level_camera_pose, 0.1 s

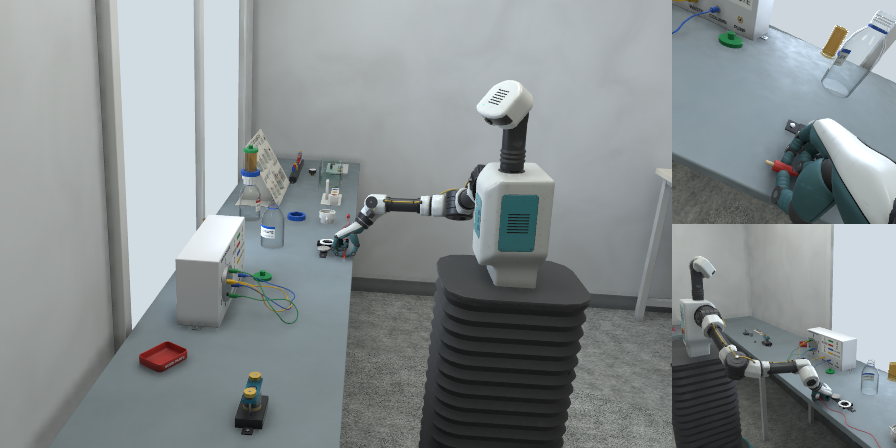R 77 898 2294, -2 96 -29, -100 0 6, 0, tips 18 35 106, 19 56 108, 7 44 68, -10 40 60, -21 40 54. Base. Camera 896, 2 32 95, 100 -5 0
R519725823498596471400500506000t500500500i500500500m500500500r500500500l500500500 B500500500

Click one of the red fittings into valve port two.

R518721821499595469400501506000t501513493i503486492m500500497r500501497l500501498
